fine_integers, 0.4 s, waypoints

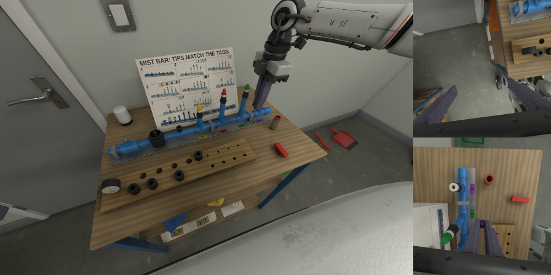R 503 -348 151, 0 1 -100, -100 8 1, 12. L 320 385 190, 0 0 -100, 0 -100 0, 128. Base. Head -18 49. Camera 144 -25 465, 63 -21 -75, -31 -95 0
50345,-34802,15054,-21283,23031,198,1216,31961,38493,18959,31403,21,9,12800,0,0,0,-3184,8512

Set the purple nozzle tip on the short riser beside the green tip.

56196,-41889,17551,-21313,23054,45,16,31992,38479,18936,31405,19,-1,12800,-2,0,0,-3181,8508
